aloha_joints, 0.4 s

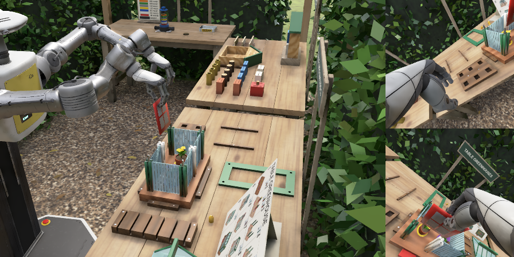R joints 96 28 -77 110 51 -101 103, 639 76 307, 20 -7 -98, 97 -10 21, 0, tips 17 43 135, 26 58 136, 6 58 135, -11 57 131. L joints 29 99 -28 127 72 -54 45, 560 440 240, 1 -1 -100, -100 9 -1, 42, tips 14 -22 134, 25 -80 135, 6 -80 135, -11 -80 132. Torso joints 673. Base. Camera 976 -1226 926, -14 86 -48, 99 15 -1
[0.499, 1.729, -0.490, 2.218, 1.263, -0.946, 0.784, 0.40, 0.014, -0.022, 0.134, 0.025, -0.080, 0.135, 0.006, -0.080, 0.135, -0.011, -0.080, 0.132, 1.684, 0.495, -1.335, 1.912, 0.894, -1.756, 1.796, 0.00, 0.017, 0.043, 0.135, 0.026, 0.058, 0.136, 0.006, 0.058, 0.135, -0.011, 0.057, 0.131, 0.673, 0.000, 0.000, 0.000]

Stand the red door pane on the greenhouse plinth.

[0.500, 1.729, -0.490, 2.218, 1.263, -0.947, 0.784, 0.41, 0.014, -0.022, 0.134, 0.024, -0.080, 0.135, 0.006, -0.079, 0.135, -0.011, -0.080, 0.132, 1.650, 0.505, -1.367, 1.950, 0.820, -1.725, 1.804, 0.00, 0.018, 0.058, 0.129, 0.024, 0.049, 0.132, 0.006, 0.055, 0.133, -0.011, 0.055, 0.130, 0.673, 0.000, 0.000, 0.000]
